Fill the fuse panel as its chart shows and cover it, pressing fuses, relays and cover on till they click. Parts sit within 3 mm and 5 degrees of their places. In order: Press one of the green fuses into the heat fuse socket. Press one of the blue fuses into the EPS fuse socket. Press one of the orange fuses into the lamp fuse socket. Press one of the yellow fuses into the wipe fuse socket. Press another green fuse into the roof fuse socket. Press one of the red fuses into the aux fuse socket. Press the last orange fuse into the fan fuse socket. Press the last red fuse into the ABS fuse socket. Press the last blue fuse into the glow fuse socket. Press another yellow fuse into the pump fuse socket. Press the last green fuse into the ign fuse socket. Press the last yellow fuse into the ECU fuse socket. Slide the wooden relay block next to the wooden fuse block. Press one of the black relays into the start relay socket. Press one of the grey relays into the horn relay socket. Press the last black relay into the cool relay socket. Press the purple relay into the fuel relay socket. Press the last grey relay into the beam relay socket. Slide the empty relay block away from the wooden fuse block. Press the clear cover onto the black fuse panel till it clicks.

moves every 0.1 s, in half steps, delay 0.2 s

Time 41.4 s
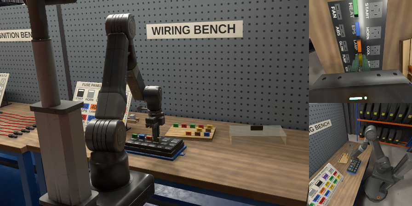C516 R492652615499600500548500588008e465513577

R499498498
hold
R499486498
R499464498
R507454517
R522460552500496500500
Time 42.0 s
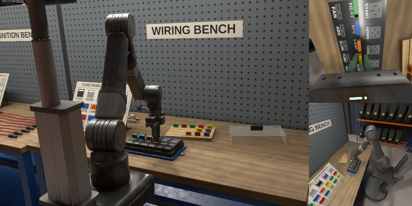C516 R493650615500600500548500588020e465513576

R534476581500492500500
R538492597500492500500
R540500600500492500500
R542504600500492500500
R541504598502492499500
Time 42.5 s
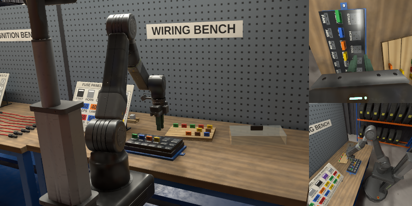C516 R499642631500600500544500590020e466515579

R539502599502492499500
R539500599500490500500
R542502600500490500500
R541508598502492499503
R538514597502492499500
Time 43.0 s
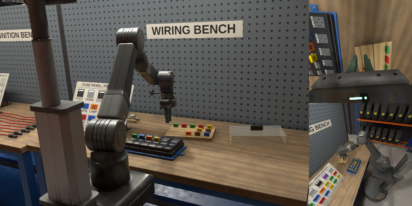C516 R510643660499600499536501593020e473530595

R530524576502492499500
R518536542
R506532515
R501514502
hold
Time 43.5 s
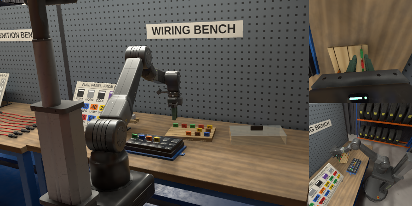C516 R519649682499600499529501596023e478549609

hold
R499512503500504500500
R499524507500506500500
R500534504
R500536500502502499500
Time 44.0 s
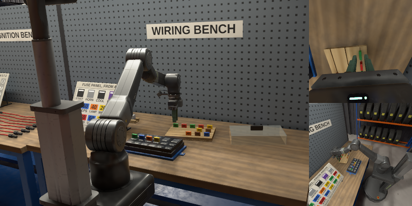C516 R519652683500600500531500595023e479552611

R498522496
R498506496500500500500
hold
R499500498500500500477
hold
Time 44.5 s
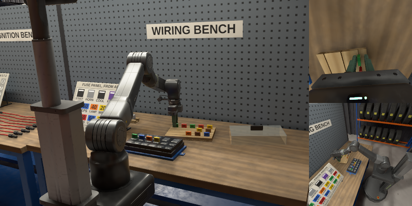C516 R519659684500600500533500595023e479555613

R499498498
hold
hold
hold
R501494497
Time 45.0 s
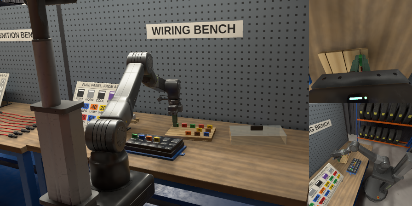C516 R519659684500600500533500595008e479556613

R501478497
R498456496
R498432490
R496416480
R490430450500504500500
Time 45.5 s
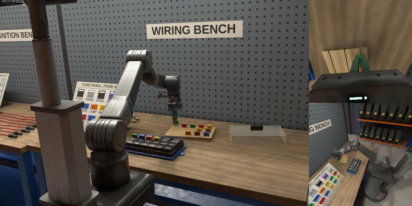C516 R519653683500600500533500595008e479553611

R481456419500506500500
R477478403500506500500
R477490397498506501500
R477496397498506501500
R477496397500508500500
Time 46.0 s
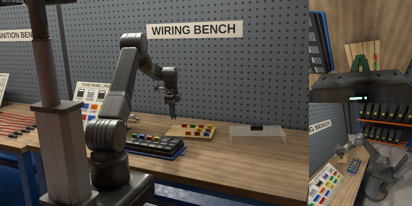C516 R515640665500600501536499593008e475533598

R476498395500508500500
R476496395498506501500
R477496397498506501500
R477496399498506501500
R476498400500508500500
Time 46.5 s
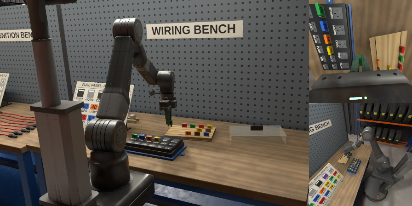C516 R508639636500600501542500591008e471518582

R477500403500508500500
R482510421
R488524444498502501500
R492536471
R496538491
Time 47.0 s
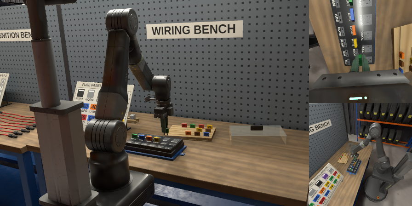C516 R503641612500600501547500588008e468509568

R499524498
hold
hold
R494500500
R491504504
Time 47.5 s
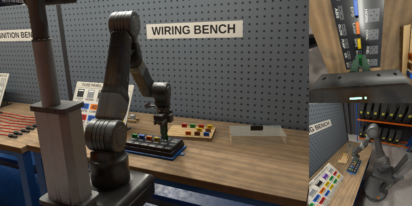C516 R502647610500600500548500588008e469511571

hold
hold
hold
R499504498
R499510498
R499514498
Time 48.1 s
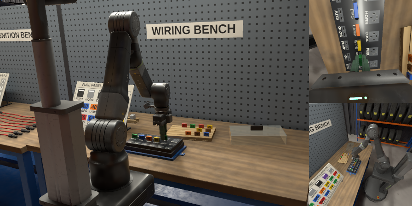C516 R501648610500600500548500588008e469511572

R499516498
R499520498
R499520498
R499520498
R499516498500500500500
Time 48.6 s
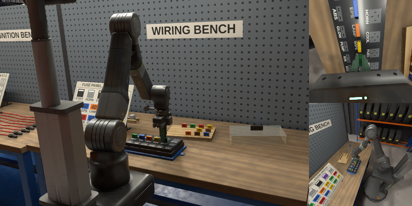C516 R501651610500600500548500588008e470513575

R499506498
R499498498
R499496498
hold
hold
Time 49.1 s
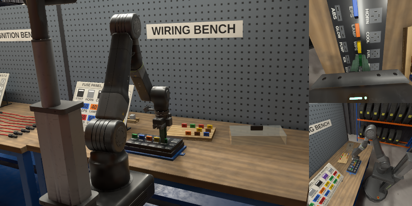C516 R501652610500600500548500588008e470513575

R499496498500500500512
hold
hold
hold
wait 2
R499488498
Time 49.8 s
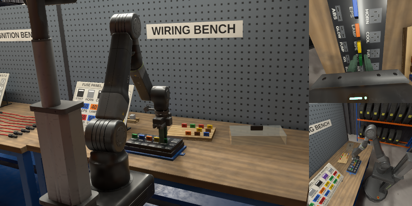C516 R501651610500600500548500588020e470513575

R499470498
R505458513
R519456540502498499500
R530470566500494500500
R535488583500492500500
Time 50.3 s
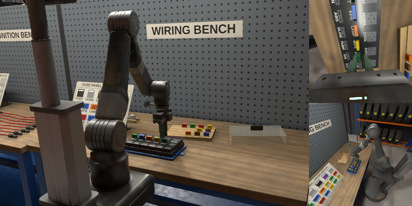C516 R502645613500600500548500588020e468511571

R538500590500492500500
R540502590500492500500
R540502590500492500500
R538502590502494499500
R538502590502494499500
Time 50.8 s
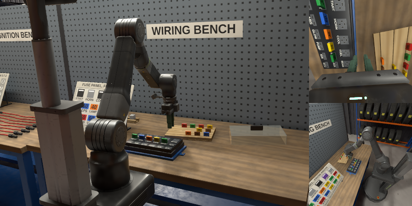C516 R512642637500600500541501591020e473518581

R540502590502492499500
R540502590502492499500
R538502590500492500500
R537508589500492500503
R538516586502492499500
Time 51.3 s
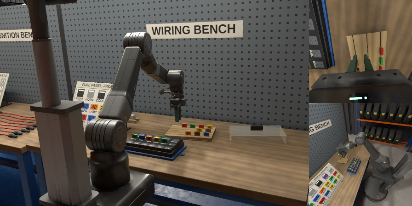C516 R523643663500600500535500594020e479533596

R530526566502494499500
R514536533
R505530511
hold
hold
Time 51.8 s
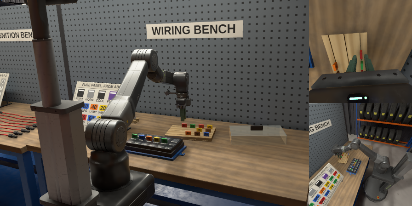C516 R531650680500600499530501595023e484552609

hold
hold
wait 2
R503512497500504500500
R507526497500506500500
R506534498
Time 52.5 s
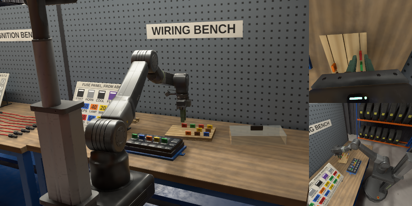C516 R531651680500600500530500595023e485553609

R501536497
R499522498
hold
R499498498
R499500498500500500477
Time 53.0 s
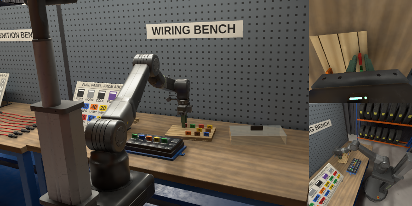C516 R532659680500600500532500595023e486558611

hold
hold
hold
hold
hold
R498494496
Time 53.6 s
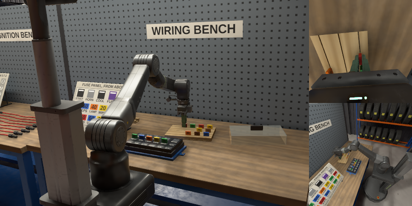C516 R532659680500600500532500595008e486558611

R498476496
R500454496
R499428492
R493416479500502500500
R485430448500504500500
R478458416500506500500
